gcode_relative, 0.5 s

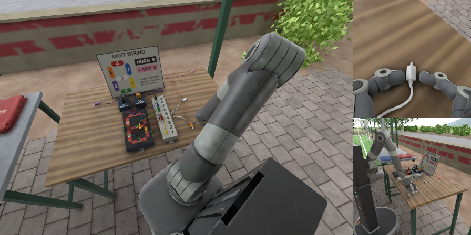R 278 -462 811, 19 -67 -72, -92 -38 11, 24, tips 0 -25 158, 30 125 157, 0 23 160, -30 124 157. Base. Head -40 53. Camera -4 108 1558, 46 -39 -80, -65 -76 0

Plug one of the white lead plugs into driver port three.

G91 G1 X0.3 Y0.0 Z-2.8 A0.0 B0.0 C0.0 S24.6
